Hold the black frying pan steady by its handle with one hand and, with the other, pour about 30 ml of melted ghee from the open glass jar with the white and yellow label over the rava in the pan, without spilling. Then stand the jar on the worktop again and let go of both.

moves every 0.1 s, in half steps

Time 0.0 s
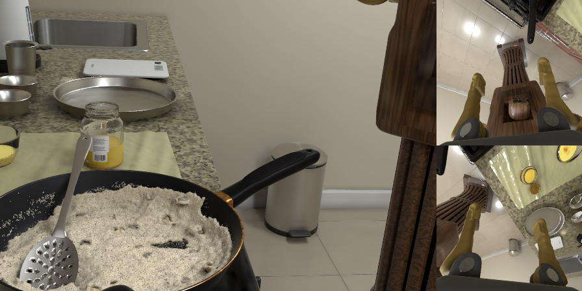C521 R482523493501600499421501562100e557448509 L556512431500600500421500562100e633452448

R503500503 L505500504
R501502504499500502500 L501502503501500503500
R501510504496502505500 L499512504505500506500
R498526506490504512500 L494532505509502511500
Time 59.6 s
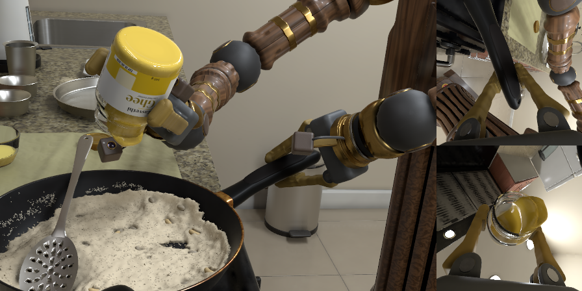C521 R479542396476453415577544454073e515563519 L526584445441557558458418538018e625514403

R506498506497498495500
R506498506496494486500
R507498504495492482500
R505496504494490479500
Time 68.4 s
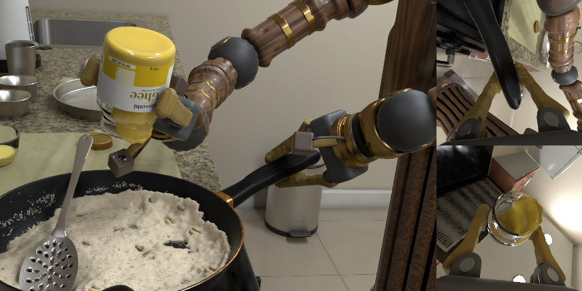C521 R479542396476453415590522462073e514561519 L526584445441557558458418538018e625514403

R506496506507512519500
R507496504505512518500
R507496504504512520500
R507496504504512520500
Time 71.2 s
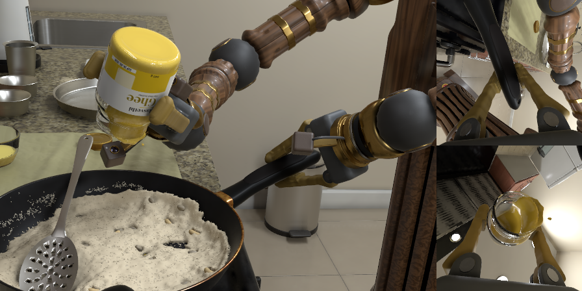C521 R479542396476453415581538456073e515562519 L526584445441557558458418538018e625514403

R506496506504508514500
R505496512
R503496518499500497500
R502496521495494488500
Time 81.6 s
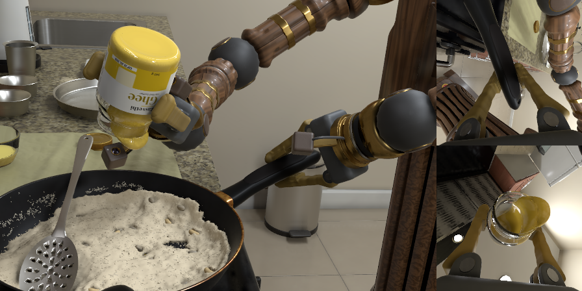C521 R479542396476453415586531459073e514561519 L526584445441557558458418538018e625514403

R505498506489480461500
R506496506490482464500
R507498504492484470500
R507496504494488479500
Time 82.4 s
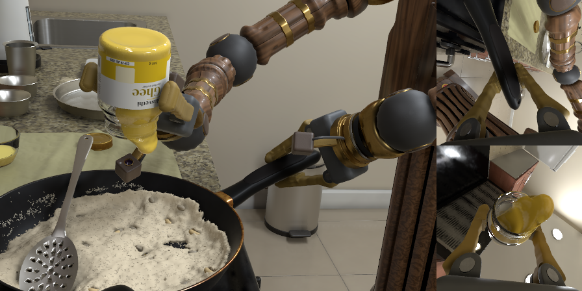C521 R479542396476453415595508469073e513560519 L526584445441557558458418538018e625514403

hold
R505496506501500498500
hold
hold
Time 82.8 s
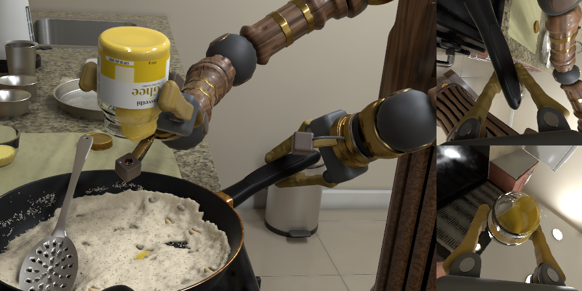C521 R479542396476453415595508469073e513560519 L526584445441557558458418538018e625514403

R507498504
hold
hold
hold
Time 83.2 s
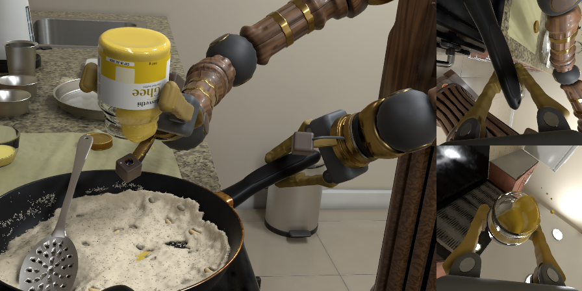C521 R479542396476453415595508469073e513560519 L526584445441557558458418538018e625514403

hold
hold
hold
hold
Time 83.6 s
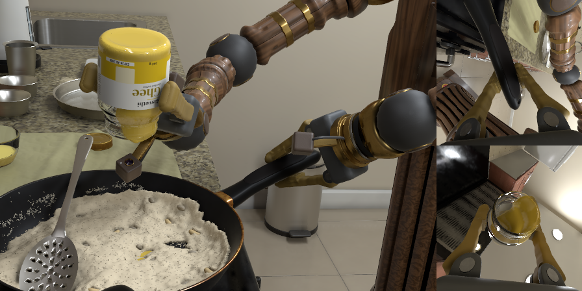C521 R479542396476453415595508469073e513560519 L526584445441557558458418538018e625514403

hold
hold
R505496506501502503500
R505496506502506507500
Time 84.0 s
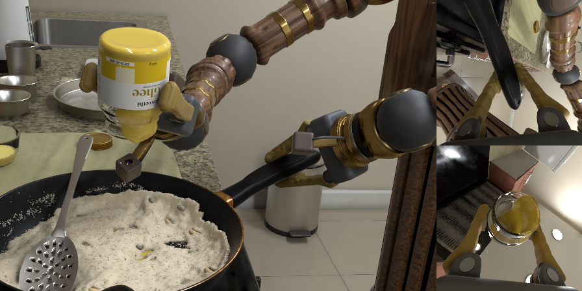C521 R479542396476453415595509469073e513560519 L526584445441557558458418538018e625514403

R505496506504510516500
R507498504506514523500
R507496504508516530500e513500464
R507496504509518532500e514500467
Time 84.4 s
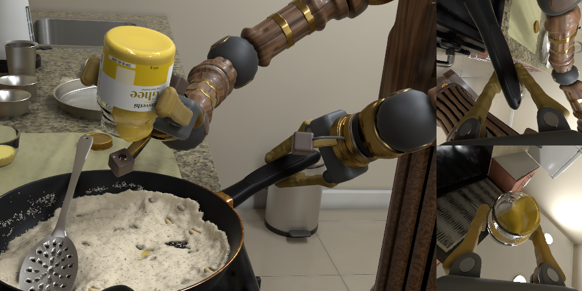C521 R479542396476453415590523462073e514561519 L526584445441557558458418538018e625514403

R506498506509520532500
R506498506509520532500
R505498506509520532500
R507498504510518530500
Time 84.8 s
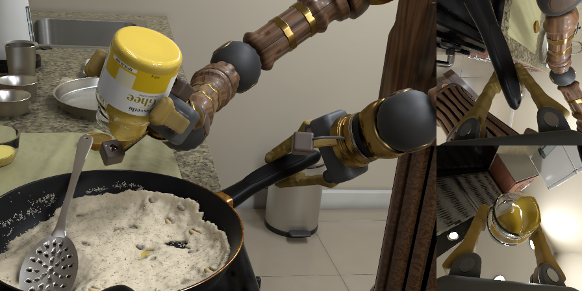C521 R479542396476453415579541454073e515563519 L526584445441557558458418538018e625514403

R505496504506512523500
R507496504503506511500
R505496504499498496500
R506496506495490482500
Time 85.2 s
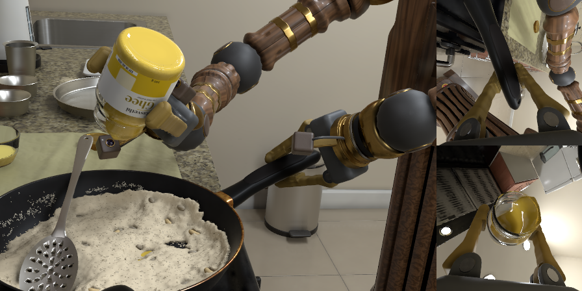C521 R479542396476453415575547453073e516563519 L526584445441557558458418538018e625514403

R505496506492484470500
R506496506490482465500
R505496506490482465500
R507498504490482465500
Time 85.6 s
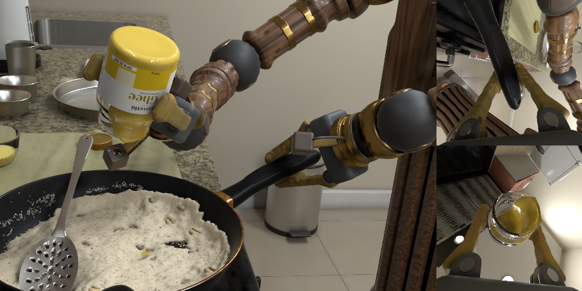C521 R479542396476453415586529459073e515562519 L526584445441557558458418538018e625514403

R505496504491482468500
R505496504492484472500
R505496506496492484500
R506498506501500498500
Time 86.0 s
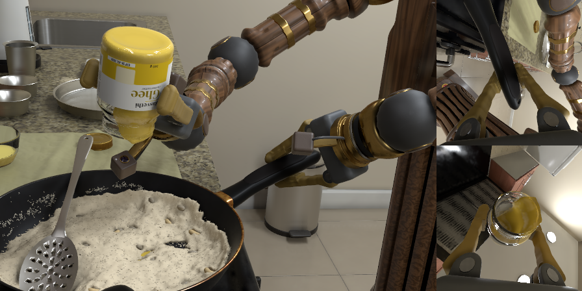C521 R479542396476453415593516465073e514561519 L526584445441557558458418538018e625514403

R506498506504508514500
R506498506507514523500
R505496504508518530500
R505496504509520532500
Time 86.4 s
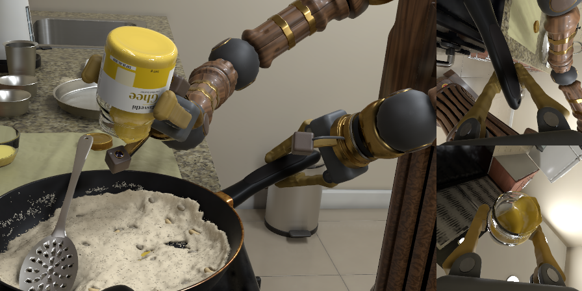C521 R479542396476453415587529459073e515562519 L526584445441557558458418538018e625514403

R507496504508520534500
R507496504509518532500
R507498504508516528500
R507498504506512521500
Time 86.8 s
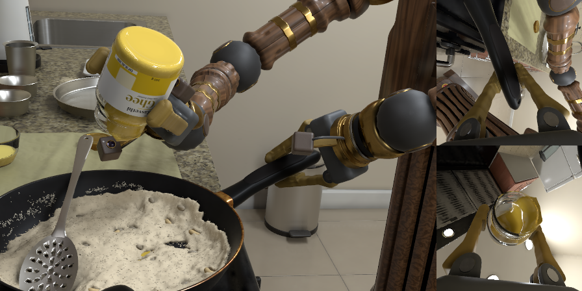C521 R479542396476453415575546453073e515563519 L526584445441557558458418538018e625514403

R505498506501504504500
R506496506497496489500
R506496506493488477500
R507496504492484470500
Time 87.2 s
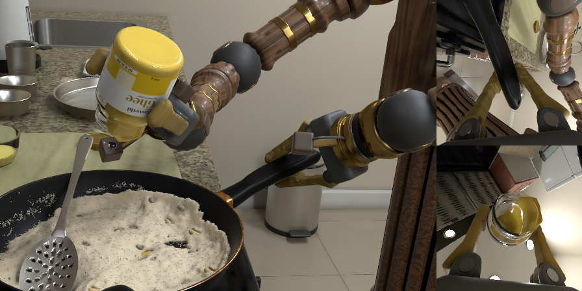C521 R479542397476453415579542454073e516563519 L526584445441557558458418538018e625514403

R505496504491482468500
R505496504490482465500
R505496506490482465500
R505496506491482468500
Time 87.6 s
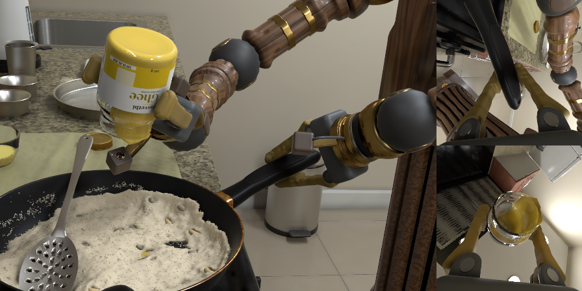C521 R479542396476453415589523461073e515562519 L526584445441557558458418538018e625514403

R505496506493486475500
hold
R507498504501502503500
R507498504505510518500
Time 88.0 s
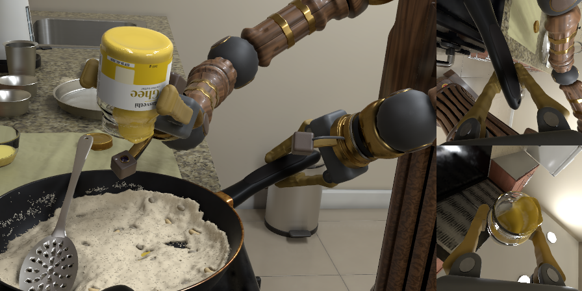C521 R479542396476453415592517465073e514561519 L526584445441557558458418538018e625514403

R507498504508516528500
R506496506509518532500
R506496506509520532500
R507496504509520532500
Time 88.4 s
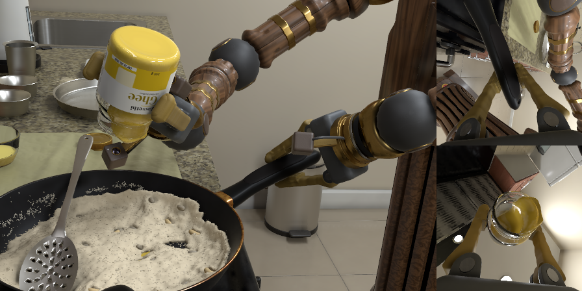C521 R479542397476453415583535457073e515562519 L526584445441557558458418538018e625514403

R505496504510518530500
R505496504508516528500
R506498506504508516500
R507498504499502502500
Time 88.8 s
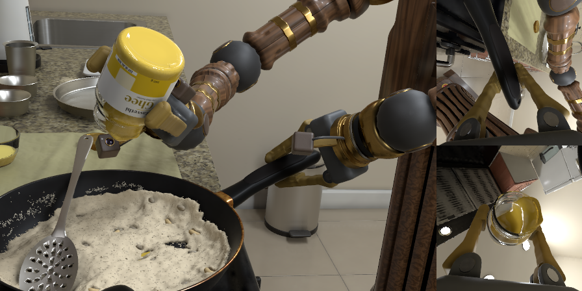C521 R479542396476453415573548452073e515563519 L526584445441557558458418538018e625514403

R507498504495492484500
R505496504493486475500
R505496506491482468500
R505496506492482466500
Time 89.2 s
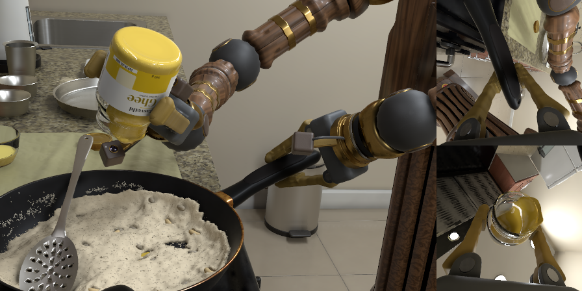C521 R479542396476453415583536457073e515562519 L526584445441557558458418538018e625514403

R505496506490482465500
R506496506492482466500
R506496506492484470500
R506496506494488477500
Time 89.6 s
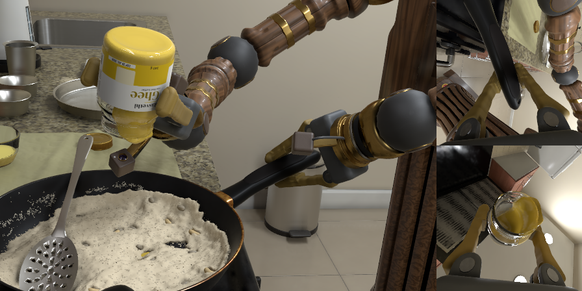C521 R479542397476453415592518464073e514561519 L526584445441557558458418538018e625514403

R505496504498498493500
R507498504501506509500
R507498504506512523500
R507498504508516528500
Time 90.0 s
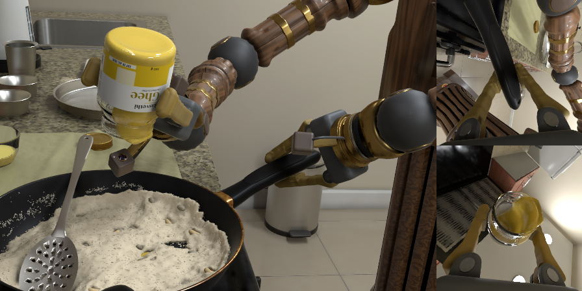C521 R479542396476453415590523462073e514561519 L526584445441557558458418538018e625514403

R505496506509518532500
R505496504509520532500
R505498504509520532500
R507498504510518530500
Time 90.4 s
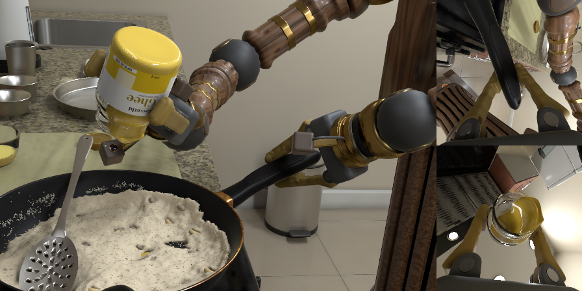C521 R479542396476453415579541454073e515562519 L526584445441557558458418538018e625514403

R506496506506514523500
R506496506503506511500
R507496504497498495500
R505496504495490482500
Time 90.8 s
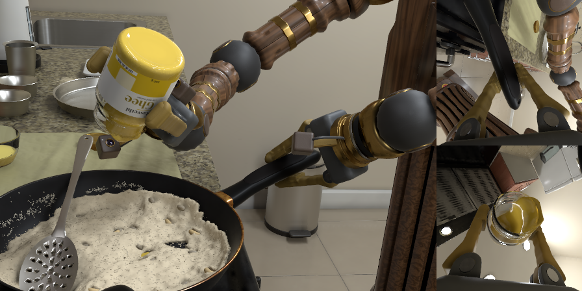C521 R479542396476453415575546453073e515563519 L526584445441557558458418538018e625514403

R505496504492484472500
R505496506491482468500
R505496506490482465500
R506496506490482465500
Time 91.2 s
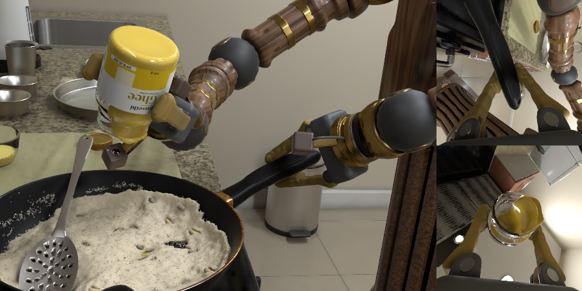C521 R479542396476453415586530459073e514561519 L526584445441557558458418538018e625514403

R507498504492482466500
R506498506491484468500
R505496506493486475500
R506496506495490482500
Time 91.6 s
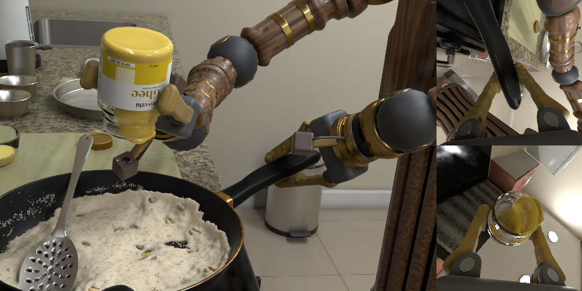C521 R479542396476453415593513467073e514561519 L526584445441557558458418538018e625514403

R505496504
hold
R505496504499500497500
hold
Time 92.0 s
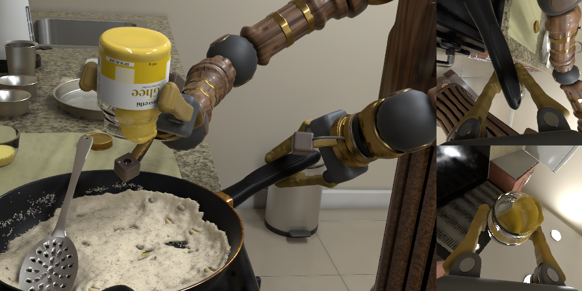C521 R479542396476453415594510468073e514560519 L526584445441557558458418538018e625514403

hold
hold
hold
hold
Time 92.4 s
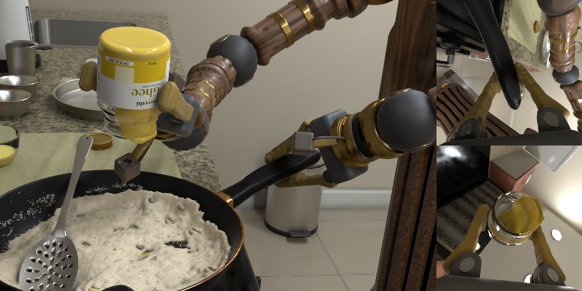C521 R479542396476453415594509468073e514560519 L526584445441557558458418538018e625514403

hold
hold
hold
hold
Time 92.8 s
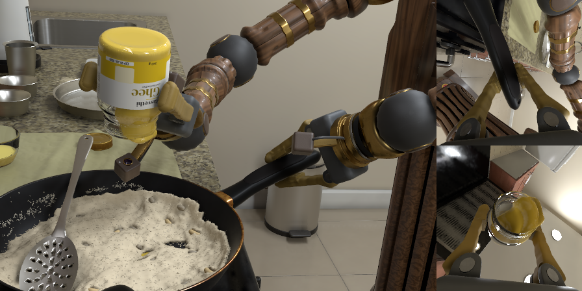C521 R479542396476453415594509468073e514560519 L526584445441557558458418538018e625514403

hold
hold
R506498506501502503500
R506498506502504507500
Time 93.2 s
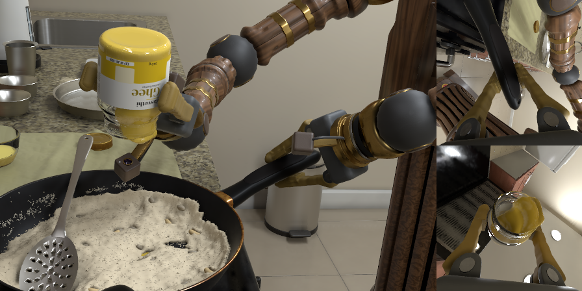C521 R479542396476453415594510468073e514560519 L526584445441557558458418538018e625514403

R506498506505510516500
R507496504507514523500
R507496504508518530500
R507496504509518532500
